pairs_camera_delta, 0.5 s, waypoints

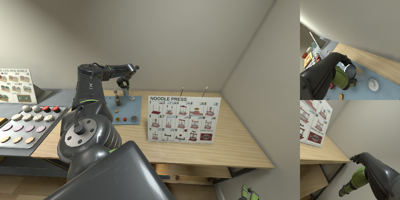R 356 404 408, 46 35 82, 64 -77 -3, 96, tips 15 -12 123, 21 106 124, 4 106 125, -13 107 122, -28 104 102. L -215 -107 860, 0 73 68, 86 35 -38, 44, tips 15 -16 124, 24 -76 125, 6 -75 126, -10 -41 57, -22 -42 51. Base. Head 51 43. Camera 645, 0 -74 -68

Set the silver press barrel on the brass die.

R: position x=+0 y=+0 z=+0 rotation rx=+0.0 ry=-0.1 rz=+0.1 thumb thumb_x=+0 thumb_y=+0 thumb_z=+0 index index_x=+0 index_y=+0 index_z=+0 ring ring_x=+0 ring_y=+0 ring_z=+0 | L: position x=+99 y=-28 z=-56 rotation rx=+0.0 ry=+12.2 rz=+11.4 grip=-15 thumb thumb_x=+2 thumb_y=-26 thumb_z=-5 index index_x=-2 index_y=+14 index_z=-2 middle middle_x=+0 middle_y=+13 middle_z=-4 ring ring_x=+0 ring_y=-2 ring_z=-1 little little_x=+0 little_y=+0 little_z=-1 | base forward=+0 left=+0 turn_left=+0.0 | head pan=-0.2 tilt=-0.1
